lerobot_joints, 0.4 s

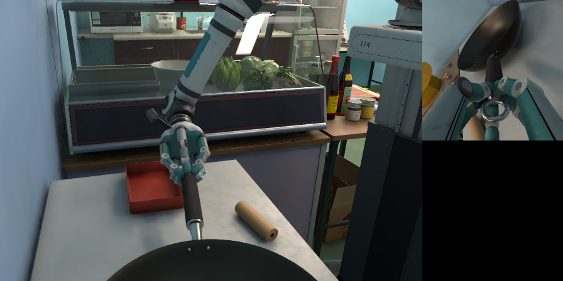R joints 29 81 71 76 80 38, 661 -54 126, 35 90 -26, -24 -19 -95, 14, tips 0 -10 145, 11 -4 145, 10 15 144, -11 14 144, -12 -4 146. Torso joints 862. Base. Camera 965 550 480, -47 -79 -38, -86 50 2
{"j1.pos": 28.7, "j2.pos": 80.5, "j3.pos": 70.7, "j4.pos": 76.1, "j5.pos": 80.2, "j6.pos": 37.7, "grip.pos": 9, "thumb_x.pos": 0.0, "thumb_y.pos": -9.7, "thumb_z.pos": 145.0, "index_x.pos": 11.1, "index_y.pos": -3.6, "index_z.pos": 145.3, "middle_x.pos": 10.4, "middle_y.pos": 14.5, "middle_z.pos": 144.3, "ring_x.pos": -11.3, "ring_y.pos": 14.2, "ring_z.pos": 144.4, "little_x.pos": -12.3, "little_y.pos": -4.0, "little_z.pos": 145.6, "t1.pos": 862.4, "forward.pos": 0.0, "left.pos": 0.0, "turn_left.pos": 0.0}

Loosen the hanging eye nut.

{"j1.pos": 28.7, "j2.pos": 80.2, "j3.pos": 71.5, "j4.pos": 76.1, "j5.pos": 79.9, "j6.pos": -9.7, "grip.pos": 0, "thumb_x.pos": 0.0, "thumb_y.pos": -2.7, "thumb_z.pos": 141.0, "index_x.pos": -1.4, "index_y.pos": -0.6, "index_z.pos": 137.8, "middle_x.pos": 4.4, "middle_y.pos": 6.0, "middle_z.pos": 139.3, "ring_x.pos": -3.7, "ring_y.pos": 6.3, "ring_z.pos": 138.9, "little_x.pos": 0.2, "little_y.pos": 0.6, "little_z.pos": 138.1, "t1.pos": 862.4, "forward.pos": 0.1, "left.pos": -0.1, "turn_left.pos": 0.0}
